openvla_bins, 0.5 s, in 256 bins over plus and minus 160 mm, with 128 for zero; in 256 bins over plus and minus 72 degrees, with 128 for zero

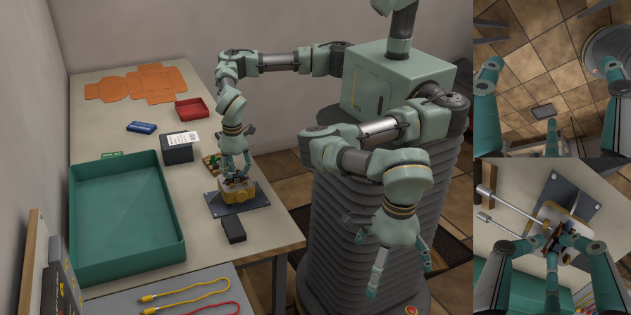R -7 47 1367, 3 83 55, 31 52 -80, 25, tips 0 -21 146, 18 10 147, -17 10 146. L 306 221 885, 4 83 56, -43 -49 76, 142, tips 0 82 147, 71 -41 147, -71 -41 147. Base. Camera 903, -4 -83 -55

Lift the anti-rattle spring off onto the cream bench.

128 128 128 127 128 128 37 128 128 128 125 125 128 131 125 128 128 128 128 128 128 128 255 128 128 128 128 128 128 128 128 128 128 128 128
